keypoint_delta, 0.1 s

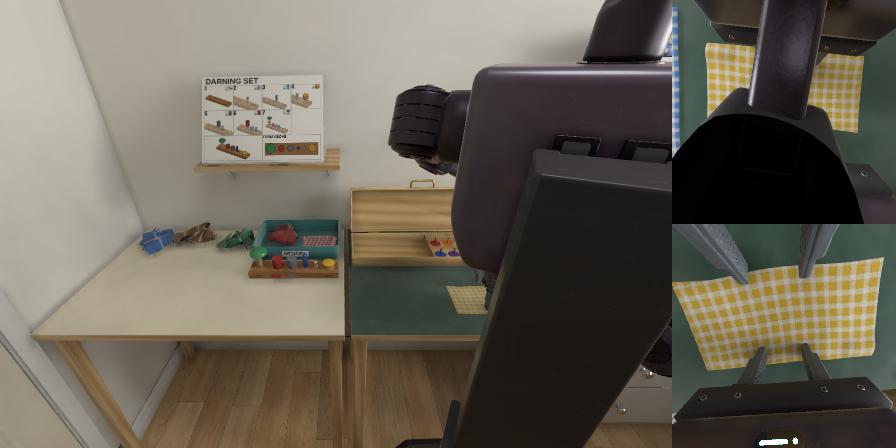R 472 668 692, 1 100 3, 100 0 -8, 49. L 478 646 794, -2 96 -29, -100 0 7, 48. Base. Camera 1482, -1 48 88, 100 2 0

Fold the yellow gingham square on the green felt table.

R500502497 L500505500501500498501500498 B500500500
